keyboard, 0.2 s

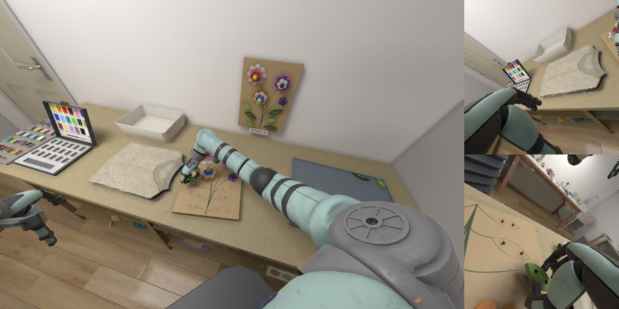R -152 569 404, 0 100 -1, -78 -1 -63, 11, tips 15 22 90, 15 55 91, 6 37 53. L -367 353 140, 0 100 0, 50 0 -87, 81, tips 13 10 103, 18 -89 104, 3 -90 105. Base. Head -30 40. Camera 606, 3 70 71, 100 -5 0

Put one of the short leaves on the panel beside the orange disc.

R> f6 x11 thumb -1 -1 0 middle 0 1 0
